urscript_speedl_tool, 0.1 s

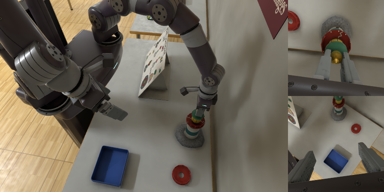R -100 416 304, 42 88 23, 56 -5 -82, 94. L 228 681 448, 0 100 0, 25 0 97, 24. Base. Camera 917, -2 78 62, 100 3 0

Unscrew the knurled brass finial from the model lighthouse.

speedl(in_tool([0.000, 0.000, 0.000, 0.00, 0.00, 0.00]), a=5) # right
rq_move(0) # right
speedl(in_tool([0.000, 0.000, 0.000, 0.00, 0.01, -2.03]), a=5) # left
rq_move(206) # left
set_base([0.000, 0.000, 0.00])
